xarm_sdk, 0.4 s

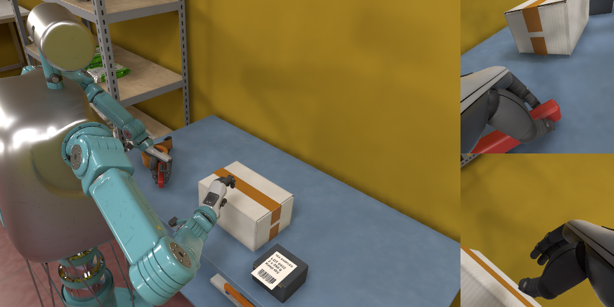R 405 -258 965, 74 34 -57, 52 23 82, 35, tips 15 22 125, 21 72 125, 4 72 125. L 378 115 790, -25 -35 -90, -81 58 0, 8, tips 17 -29 124, 16 -58 125, 6 -45 63. Base. Camera -137 -955 1707, 52 65 -56, 79 -61 2
right.set_servo_cartesian([405.1, -258.2, 965.2, 125.0, -0.3, 114.4])
right.set_gripper_position(311)
right.move_thumb(15.4, 21.9, 124.8)
right.move_index(21.3, 72.0, 125.2)
right.move_middle(4.1, 72.1, 125.0)
left.set_servo_cartesian([378.3, 115.4, 789.7, -179.9, -25.3, -125.5])
left.set_gripper_position(71)
left.move_thumb(17.5, -28.7, 124.3)
left.move_index(15.8, -58.4, 125.2)
left.move_middle(6.2, -44.9, 63.0)
base.move(0.0, 0.0, 0.0)

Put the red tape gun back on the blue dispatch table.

right.set_servo_cartesian([405.1, -258.6, 965.1, 125.0, -0.3, 114.4])
right.set_gripper_position(314)
right.move_thumb(15.6, 21.6, 124.8)
right.move_index(21.3, 72.5, 125.9)
right.move_middle(4.1, 72.3, 125.1)
left.set_servo_cartesian([381.6, 114.1, 789.7, -179.7, -25.2, -136.9])
left.set_gripper_position(0)
left.move_thumb(20.1, -68.8, 105.2)
left.move_index(24.4, -20.2, 102.4)
left.move_middle(6.2, -44.9, 62.9)
